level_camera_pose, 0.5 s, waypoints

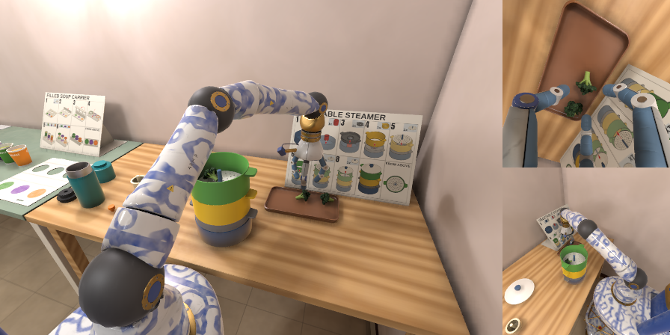R 168 453 681, -1 100 0, 35 1 93, 58, tips 0 -37 147, 32 18 147, -32 19 146. Base. Camera 540, -2 51 86, 100 3 0
R542613420499600500535501593058t500500500i500500500m500500500 B500500500

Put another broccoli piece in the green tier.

R542621420499600500535501593058
